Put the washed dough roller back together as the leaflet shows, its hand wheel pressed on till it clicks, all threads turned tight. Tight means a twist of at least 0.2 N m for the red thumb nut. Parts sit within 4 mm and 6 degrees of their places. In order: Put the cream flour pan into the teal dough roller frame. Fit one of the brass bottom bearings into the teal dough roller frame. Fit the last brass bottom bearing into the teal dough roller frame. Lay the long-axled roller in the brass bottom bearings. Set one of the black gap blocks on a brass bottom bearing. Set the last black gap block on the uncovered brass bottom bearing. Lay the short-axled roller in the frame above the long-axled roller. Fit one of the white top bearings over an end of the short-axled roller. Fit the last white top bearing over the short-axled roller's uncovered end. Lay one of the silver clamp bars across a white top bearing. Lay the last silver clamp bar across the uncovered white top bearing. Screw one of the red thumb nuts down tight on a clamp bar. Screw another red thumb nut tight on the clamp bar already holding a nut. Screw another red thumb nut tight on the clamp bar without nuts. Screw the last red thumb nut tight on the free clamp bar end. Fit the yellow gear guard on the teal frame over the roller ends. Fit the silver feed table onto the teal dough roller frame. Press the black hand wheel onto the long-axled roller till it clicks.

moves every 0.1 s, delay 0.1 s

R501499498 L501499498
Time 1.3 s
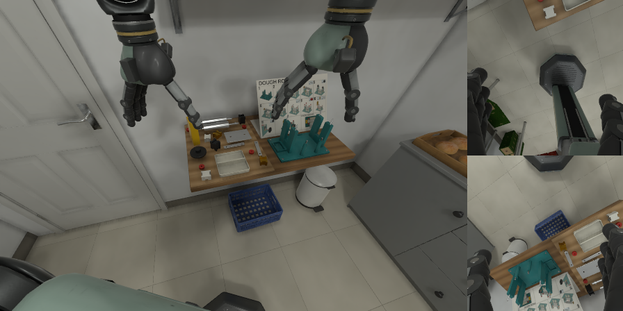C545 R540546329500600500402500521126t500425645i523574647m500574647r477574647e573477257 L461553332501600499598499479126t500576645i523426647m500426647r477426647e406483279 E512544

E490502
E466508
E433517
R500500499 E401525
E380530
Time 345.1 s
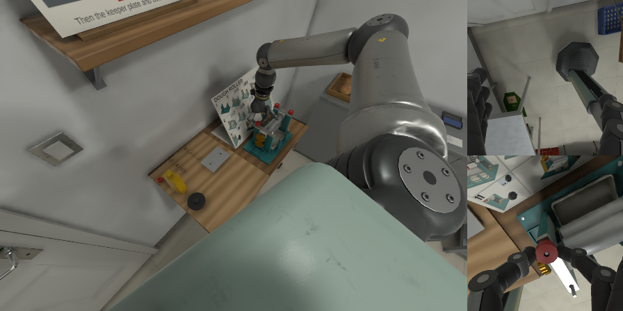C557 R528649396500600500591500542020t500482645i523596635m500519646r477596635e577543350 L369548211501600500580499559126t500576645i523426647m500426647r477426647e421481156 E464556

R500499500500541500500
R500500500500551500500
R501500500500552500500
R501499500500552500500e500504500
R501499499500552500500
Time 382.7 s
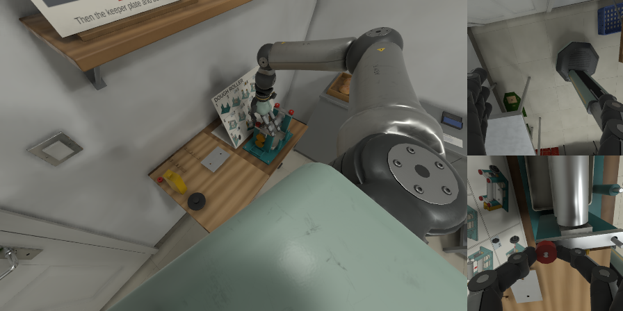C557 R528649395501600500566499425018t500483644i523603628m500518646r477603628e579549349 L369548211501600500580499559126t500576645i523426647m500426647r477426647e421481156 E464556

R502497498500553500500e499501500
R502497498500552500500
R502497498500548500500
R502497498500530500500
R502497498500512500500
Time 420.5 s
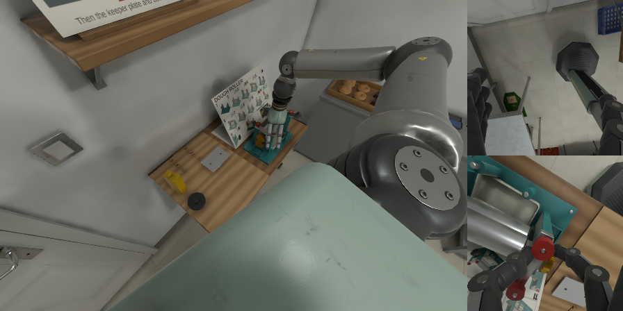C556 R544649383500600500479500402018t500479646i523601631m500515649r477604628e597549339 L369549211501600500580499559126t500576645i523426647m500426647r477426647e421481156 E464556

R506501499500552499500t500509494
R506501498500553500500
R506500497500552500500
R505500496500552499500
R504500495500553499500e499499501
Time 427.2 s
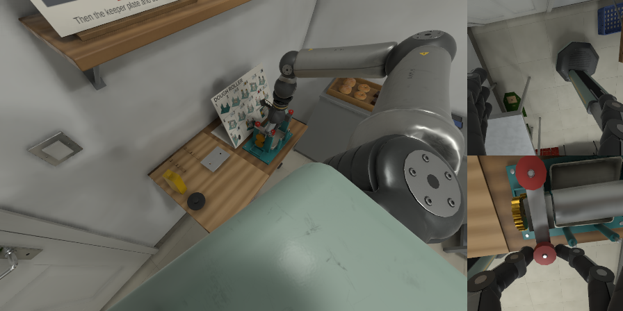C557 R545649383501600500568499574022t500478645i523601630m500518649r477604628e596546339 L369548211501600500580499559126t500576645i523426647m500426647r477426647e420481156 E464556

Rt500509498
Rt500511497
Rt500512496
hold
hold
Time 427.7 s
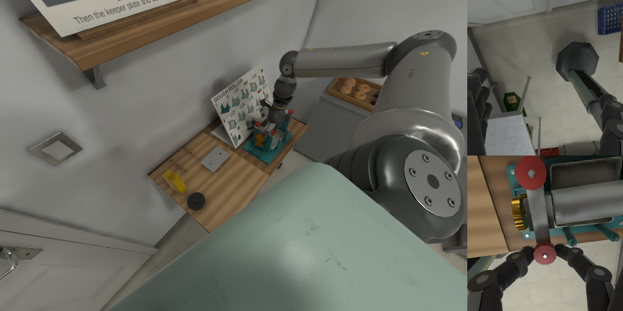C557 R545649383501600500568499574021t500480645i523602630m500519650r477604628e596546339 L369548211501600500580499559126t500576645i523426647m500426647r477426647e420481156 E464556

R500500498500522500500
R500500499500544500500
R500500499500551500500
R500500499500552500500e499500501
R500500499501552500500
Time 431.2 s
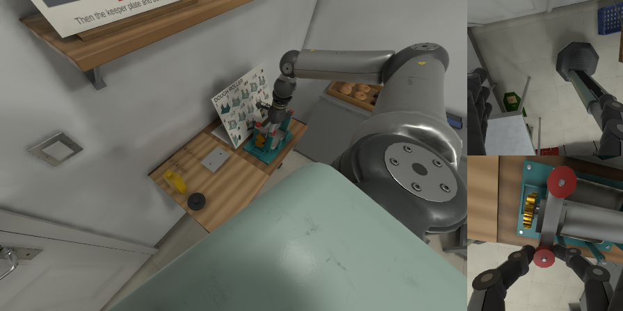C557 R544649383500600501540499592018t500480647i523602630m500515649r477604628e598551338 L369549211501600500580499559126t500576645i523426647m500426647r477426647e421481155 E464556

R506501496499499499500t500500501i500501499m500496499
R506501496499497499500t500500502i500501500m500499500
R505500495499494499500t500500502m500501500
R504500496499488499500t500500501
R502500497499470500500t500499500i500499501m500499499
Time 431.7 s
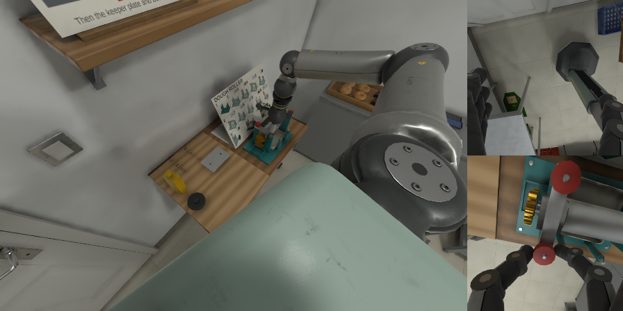C557 R545649383501600501534499594024t500477649i523602630m500519650r477604628e597552338 L369548211501600500580499559126t500576645i523426647m500426647r477426647e420481156 E464556

R501500498500453500500t500497500i500498502m500500499
R500499499500447500500t500497498i500499501m500502498
R499499499500445500500t500497497i500501499m500504497r500499501e498497502
R499499499500445500500t500497497m500507497 Le501499502
R497498498499445500500t500495498m500507497e498497503
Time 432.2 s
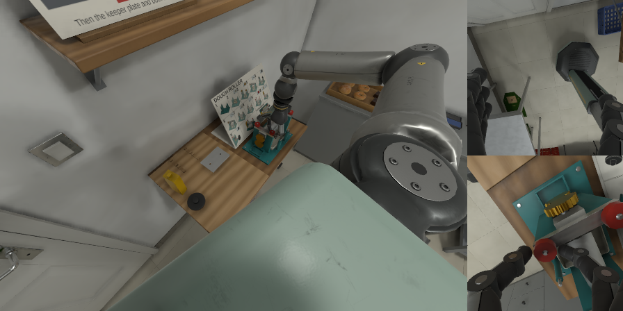C557 R546650383501600501440500580034t500474646i523602630m500525647r477604628e597552338 L369549211501600499580500559126t500576645i523426647m500426647r477426647e420481156 E464556

R495498495499443500500m500506497
R491497493499443501500t500498499
R489496488498442500500
R494496491500443499500m500504501
R499498496499445500500m500499502e498496501
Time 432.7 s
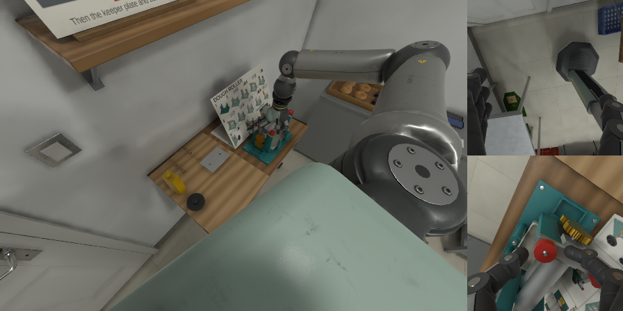C556 R544649382502600501401502487042t500471645i523602629m500531644r477603629e597551339 L368549210501600500580499559126t500576645i523426647m500426647r477426647e421481156 E464556

R503501501499445501500m500497502e499496501
R504502503499445500500
R503501502500445500500
R500499500500445500500
R499498498500446500500e497496500
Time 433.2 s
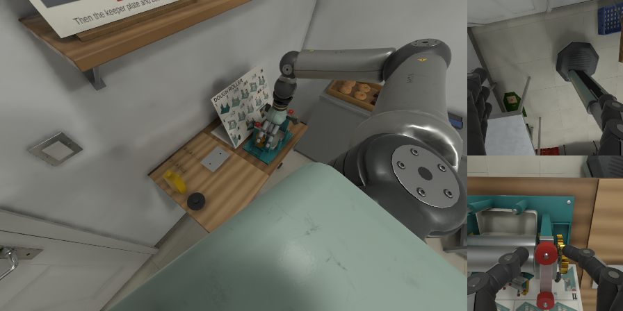C557 R545650383501600500453501412039t500471645i523602629m500528646r477603629e596550338 L369548211501600499581500559126t500576645i523426647m500426647r477426647e420481156 E464556

R499498497500445500500
R499498498500445500500
R500499498500445500500
R500500499500445500500
R501500499500445500500e497496501
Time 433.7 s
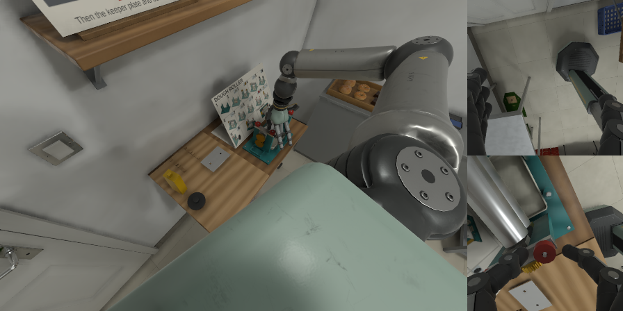C556 R545649383501600500561500420039t500471645i523602629m500528646r477603629e597549339 L369548211501600500580499559126t500576645i523426647m500426647r477426647e421481156 E464556

R500500499500445500500
R500500498500445500500
R500500498500445500500
R500500498500445500500
R500499499500445500500e497496501
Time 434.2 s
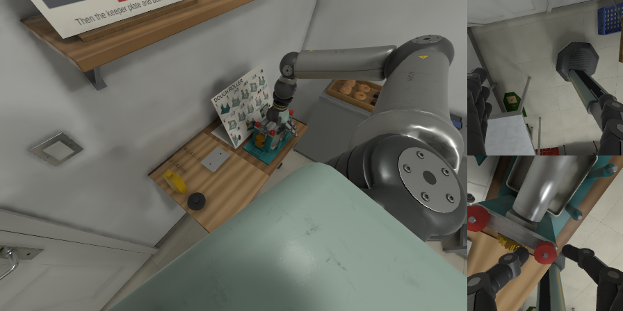C557 R545650383501600500599499513039t500471645i523602629m500528646r477603629e597548339 L369549211501600500580499559126t500576645i523426647m500426647r477426647e420481156 E464556

R500499499500445499500
R500498499500449500500
R501499499500468500500
R501499499500489500500
hold
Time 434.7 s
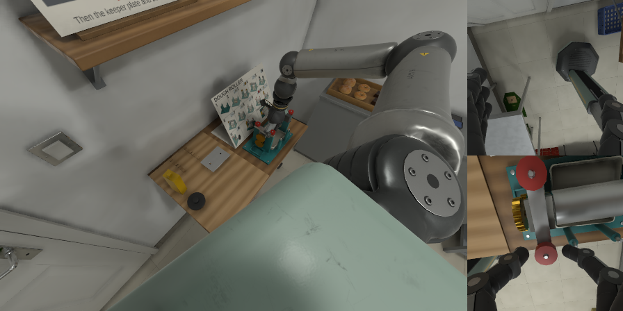C557 R545649383501600500567499574039t500471645i523602629m500528646r477603629e596547339 L369548211501600500580499559126t500576645i523426647m500426647r477426647e421481156 E464556

hold
Rt500501500m500499500
Rt500505500m500496500
hold
Rt500505500m500496500
Rt500505500m500496500
Rt500505500m500496500
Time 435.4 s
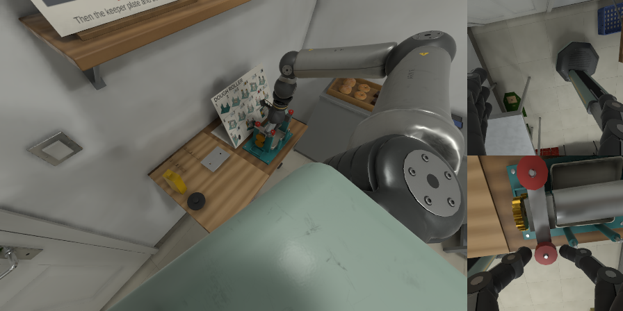C557 R545649383501600500568499574030t500476645i523602629m500524646r477603629e596547339 L369548211501600500580499559126t500576645i523426647m500426647r477426647e421481156 E464556

Rt500505500m500496500
Rt500505500m500496500
Rt500505500m500496500
Rt500506498i500499501m500490497r500499501
Rt500519491i500495504m500470486r500496503
Rt500531482i500494505m500455470r500494505
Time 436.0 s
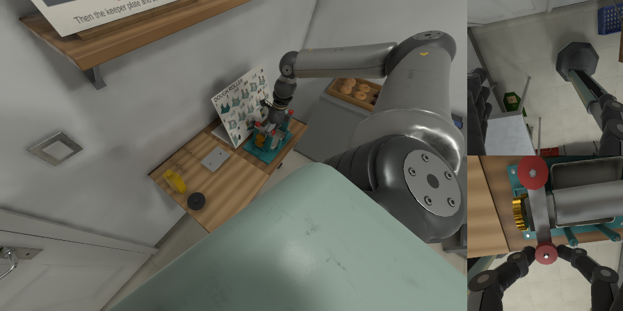C557 R545649383501600500568499574021t500481645i523602630m500520646r477603629e596547339 L369548211501600500580499559126t500576645i523426647m500426647r477426647e421481156 E464556

Rt500533480i500494505m500452466r500494505
Rt500534480i500494505m500452466r500494505
Ri500493505r500494505
Ri500493505r500493505
Ri500493504r500493505
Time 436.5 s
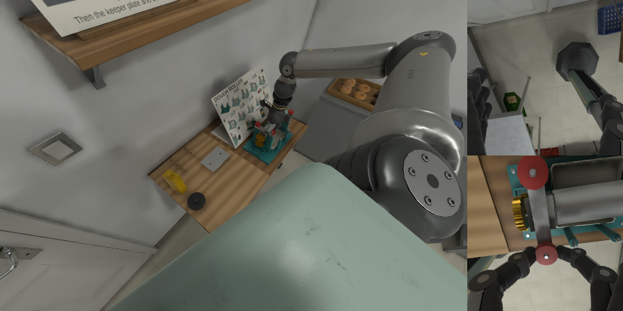C557 R545649383501600500568499574018t500483644i523592637m500518646r477594636e596547339 L369548211501600500580499559126t500576645i523426647m500426647r477426647e421481156 E464556

Ri500493504
Ri500493504r500496503
Ri500493504r500498501
hold
Ri500507495r500508494
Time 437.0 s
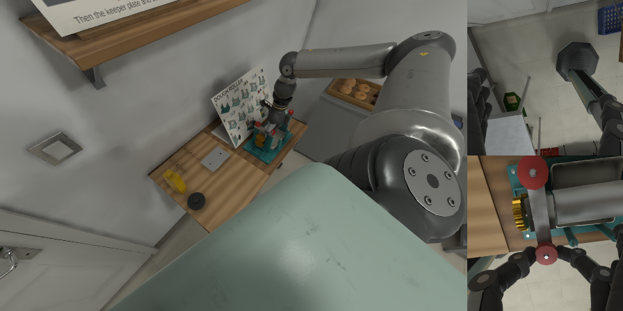C557 R545649383501600500568499574018t500483644i523582643m500518646r477587642e596547339 L369548211501600500580499559126t500576645i523426647m500426647r477426647e421481156 E464556

Ri500519487r500508495
Ri500520487
Ri500515489r500508494
Rr500509493
Rr500509492
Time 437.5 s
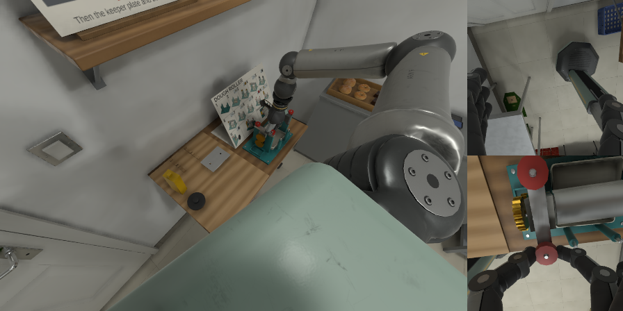C557 R545649383501600500568499574018t500483644i523602629m500518646r477596635e596547339 L369548211501600500580499559126t500576645i523426647m500426647r477426647e421481156 E464556

Rr500508493
hold
hold
hold
R500498499500522500500
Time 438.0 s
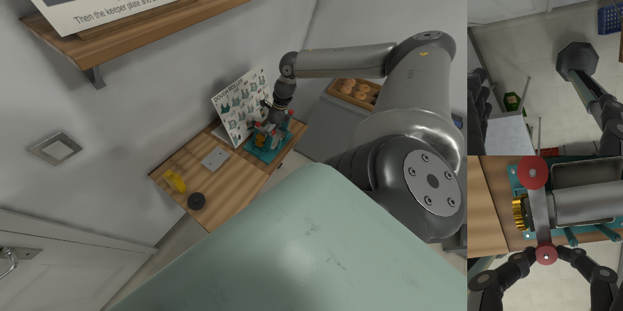C557 R545649383501600500568499574018t500483644i523603629m500518646r477601630e596547339 L369548211501600500580499559126t500576645i523426647m500426647r477426647e421481156 E464556

R500498499500545500500
R501498499500553500500e500499500
R501498499501553500500
R501498499501553500500
R501498499500553500500
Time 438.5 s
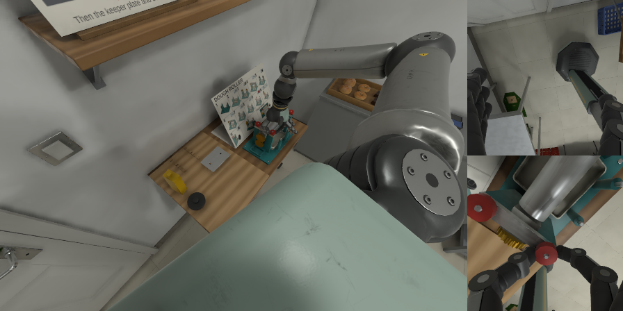C557 R545649382501600500600499500018t500483644i523603629m500519646r477602630e596547339 L369548211501600499580499559126t500576645i523426647m500426647r477426647e421481156 E464556

R501498502501553500500r500502498
R502498505502554500500
R504498508502555500500e499498500
R507499510501555499500 Le499499500
R510499509501554499500
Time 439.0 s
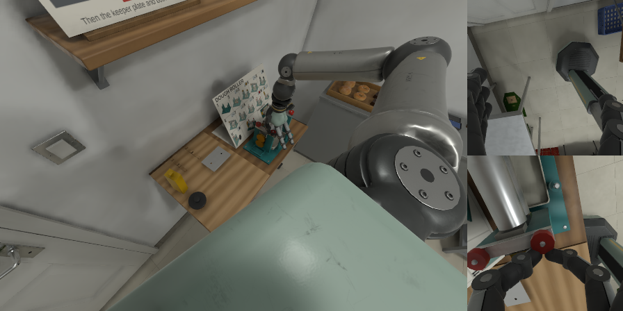C556 R544651382500600500554500416002t500488643i523603629m500507642r477602630e598550340 L369550212502600500580499559126t500576645i523426647m500426647r477426647e421481158 E464556

R512498506501554499500e503501498
R515499501500554499500e502498498
R516499499500550499500
R516499497499532498500
R516500495499512498500
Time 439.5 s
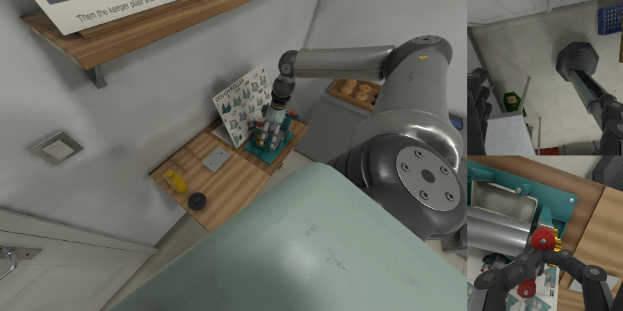C557 R543649383499600501464501407000t500492641i523603629m500501639r477602630e598549338 L370548211501600500580499559126t500576645i523426647m500426647r477426647e423481155 E464556

hold
hold
Rt500504498i500499501m500487493
Rt500485504m500519508
Rt500482504m500524508
Rt500481502m500529507
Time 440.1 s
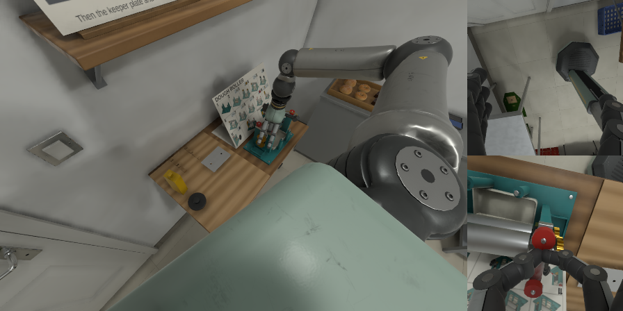C557 R543648384499600502459502409001t500486643i523603629m500504641r477602630e598548338 L370548210501600500580499559126t500576645i523426647m500426647r477426647e423481155 E464556

Rm500529506
Rm500523503
Rt500497500m500505500
Rm500497499
Rm500493499
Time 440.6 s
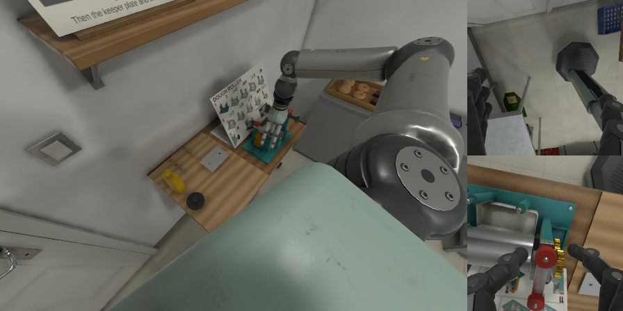C556 R545649383501600501459501409047t500470645i523602629m500535647r477602630e596549339 L369548211501600500580500559126t500576645i523426647m500426647r477426647e420481157 E464556

hold
Rt500501500m500497500
Rm500498500
hold
hold
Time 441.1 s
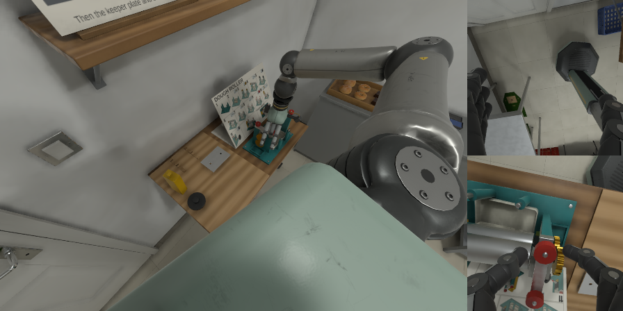C557 R545649383501600500459501409040t500470645i523602629m500528646r477602630e597549339 L369548211501600500580499559126t500576645i523426647m500426647r477426647e421481156 E464556

hold
R499499499
hold
hold
hold
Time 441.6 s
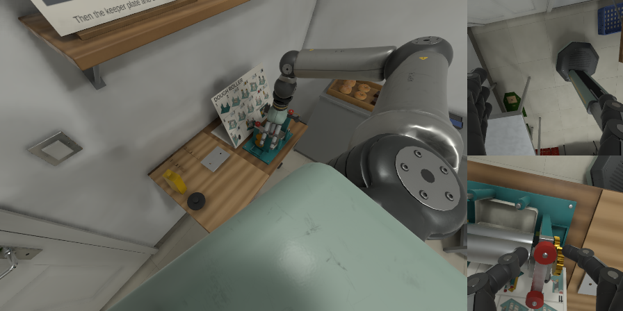C557 R545649383501600500459501409039t500471645i523602629m500528646r477602630e597549339 L369548211501600499580499559126t500576645i523426647m500426647r477426647e421481156 E464556

hold
hold
R500499499500499500500
R500499499500497500500
R500499499500494500500
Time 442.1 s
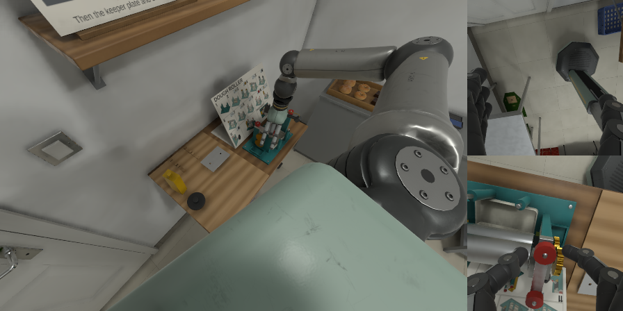C557 R545649383501600500460501408039t500471645i523602629m500528646r477602630e597549339 L369548211501600500580499559126t500576645i523426647m500426647r477426647e421481157 E464556

R500498499500489500500
R501498499500474500500
R501499499500462500500
R500499499500473500500
hold
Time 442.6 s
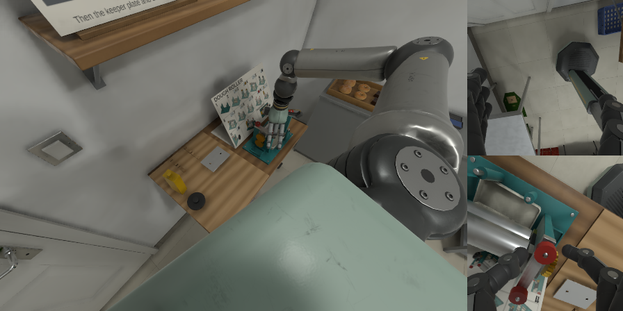C557 R545649383501600500502500400039t500471645i523602629m500528646r477602630e597549339 L369548211501600500580499559126t500576645i523426647m500426647r477426647e421481156 E464556

R500499499500499500500
hold
Rt500501500m500499500r500501499
Rt500504500m500495500
hold
Rt500504500m500495500
Rt500504500m500495500
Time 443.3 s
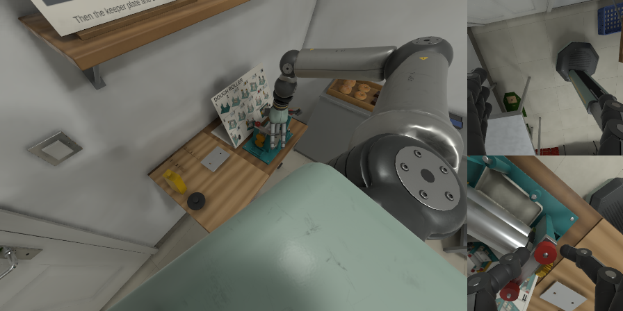C557 R545649383501600500505500400032t500474645i523602629m500524646r477601631e597549339 L369548211501600500580499559126t500576645i523426647m500426647r477426647e421481156 E464556

Rt500504500m500495500
Rt500504500m500495500
Rt500504500m500495500
Rt500504500m500501500
Rt500499500m500499499
Rt500512495i500499501m500479491r500500499
Rt500525488i500496504m500460477r500497502
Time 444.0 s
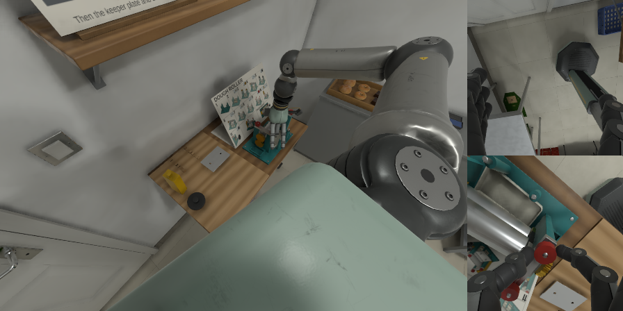C557 R545649383501600500505500400024t500479645i523602629m500520647r477601631e597549339 L369548211501600500580499559126t500576645i523426647m500426647r477426647e421481156 E464556

Rt500534481i500494505m500451465r500495504
Ri500493506r500494504
Ri500494505r500496503
Ri500494505r500497502
Ri500494504
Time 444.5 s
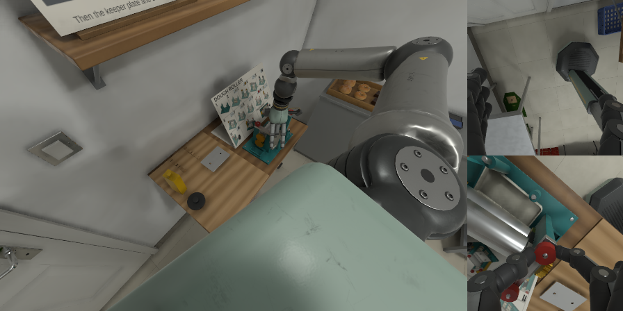C557 R545649383501600500505500400018t500481644i523596635m500517646r477590639e597549339 L369548211501600500580499559126t500576645i523426647m500426647r477426647e421481156 E464556

Ri500495503
hold
Ri500495503r500502499
Ri500494503
Ri500507495r500508494
Ri500517488r500509494
Ri500518487r500510492
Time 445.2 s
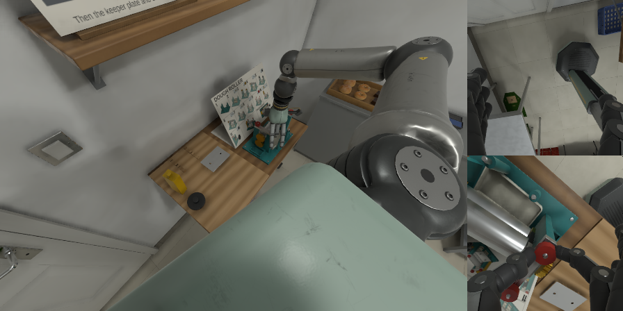C557 R545649383501600500505500400018t500481643i523586641m500517646r477589640e597549339 L369548211501600500580499559126t500576645i523426647m500426647r477426647e421481156 E464556

Rr500512490
hold
hold
Rr500502498
hold
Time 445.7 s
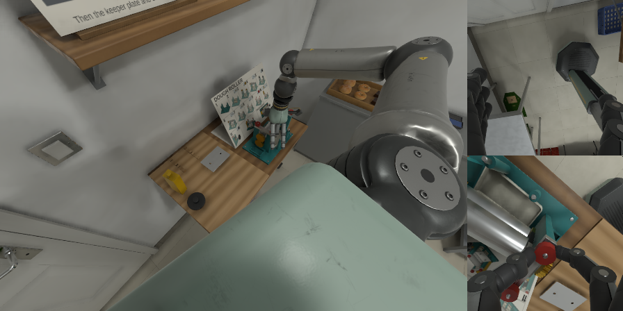C557 R545649383501600500505500400018t500481643i523603628m500517646r477603628e597549339 L369548211501600500580499559126t500576645i523426647m500426647r477426647e421481156 E464556

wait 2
R500498499501512500500
R500498499501523500500
R500498499500527500500
R500498499500525500500e498497501
R500498499501516500500
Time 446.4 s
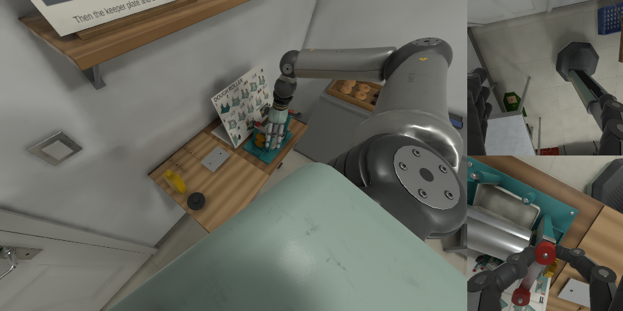C557 R545649383501600500478500402018t500481643i523603628m500517646r477604628e597549339 L369548211501600500580499559126t500576645i523426647m500426647r477426647e421481156 E464556

hold
R500498499500501500500
hold
hold
R500498499501512500500
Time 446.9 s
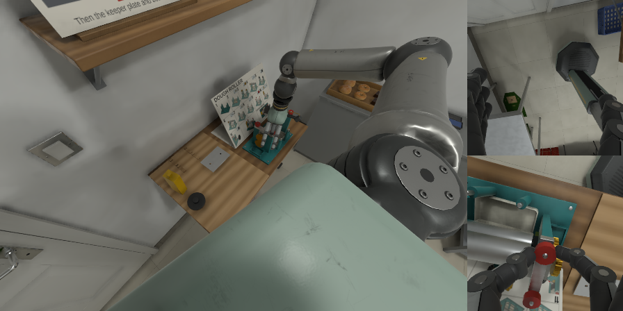C557 R545649383501600500464500407018t500481643i523603628m500517646r477604628e596549339 L369548211501600500580499559126t500576645i523426647m500426647r477426647e420481156 E464556

R500498499501523500500
R500498499501527500500
R500498500500526500500
R500498500500516500500
R500498500501506500500
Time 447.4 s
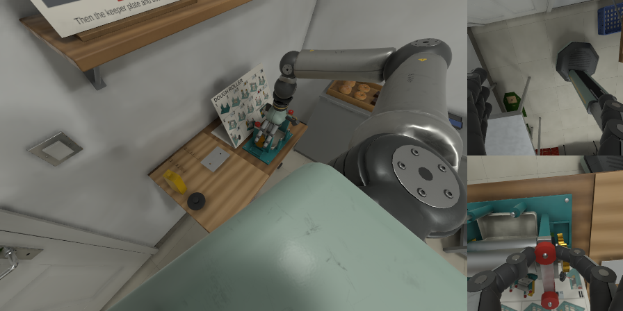C557 R545649383501600500433501426018t500481643i523603628m500517646r477604628e597550339 L369548211501600500580499559126t500576645i523426647m500426647r477426647e420481156 E464556

hold
hold
R500498500500510500500
R500498500500520500500
R500498500501524500500
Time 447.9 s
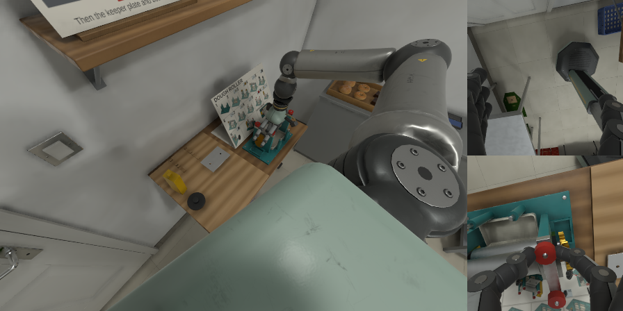C556 R545650383501600500425501434018t500481643i523603628m500517646r477604628e597550339 L369548211501600500580499559126t500576645i523426647m500426647r477426647e420481156 E464556

R500498500501523500500
R501498500500514500500
hold
hold
R500498500501508499500
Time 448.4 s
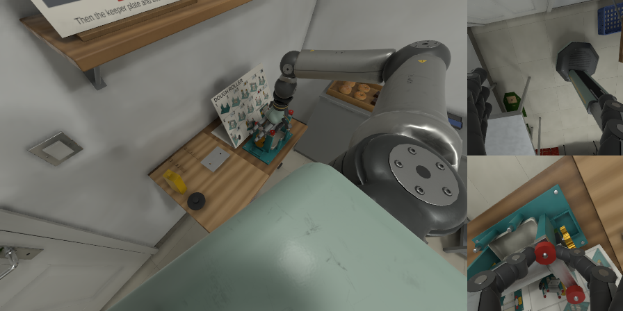C556 R545650383500600500409500459018t500481643i523603628m500517646r477604628e597550339 L369548211501600500580499559126t500576645i523426647m500426647r477426647e420481156 E464556

R500498500501517499500
R501498500501520500500
R501498500500518500500
R501498500500512500500
hold
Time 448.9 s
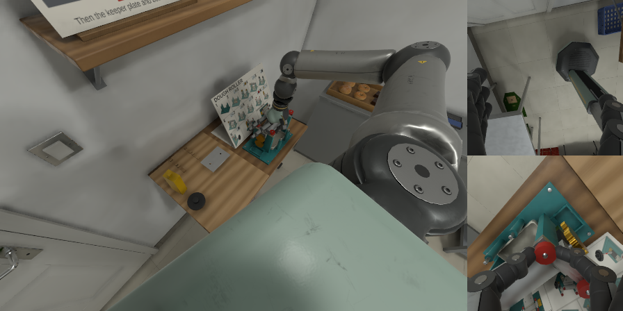C556 R545650383501600500401501486018t500481644i523603628m500517646r477604628e597551339 L369548211501600500580499559126t500576645i523426647m500426647r477426647e420481156 E464556

hold
R501498500501510499500e498497501
R501498500501519499500
R501498500500522500500
R501498500500521500500
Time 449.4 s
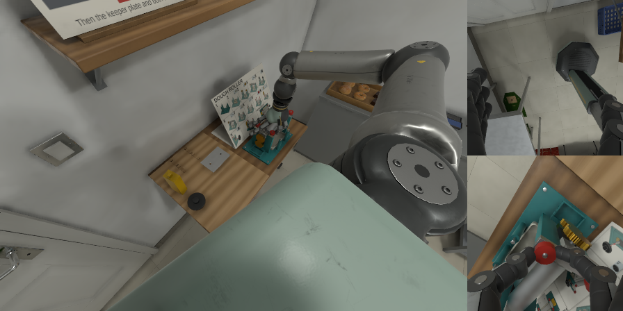C556 R545650383501600500400501502018t500481644i523603628m500517646r477604628e597551339 L369549211501600500580499559126t500576645i523426647m500426647r477426647e420481156 E464556

R501498500500514500500
hold
hold
R501498500501508499500
R501498500501517499500
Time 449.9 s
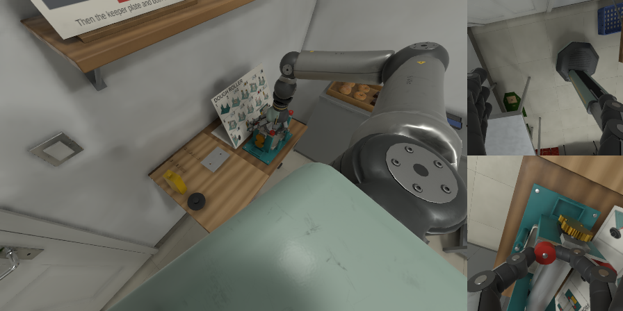C557 R545650383500600500402501522018t500481644i523603628m500517646r477604628e597551339 L369549211501600500580499559126t500576645i523426647m500426647r477426647e420481156 E464556

R501498500500520500500
R501498500500519500500
R501498500500512500500
hold
hold
